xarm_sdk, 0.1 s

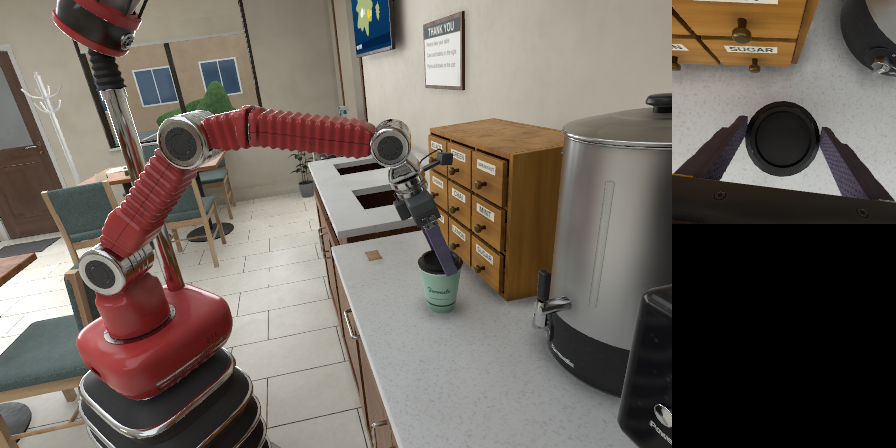R 712 360 993, 26 21 -94, 61 -79 0, 92. Camera 1002 -339 1392, -58 72 -37, 80 58 -13
arm.set_servo_cartesian([712.3, 360.4, 993.5, -180.0, -19.6, 37.7])
arm.set_gripper_position(608)

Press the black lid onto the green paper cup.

arm.set_servo_cartesian([712.7, 360.5, 991.2, -180.1, -18.9, 37.7])
arm.set_gripper_position(688)
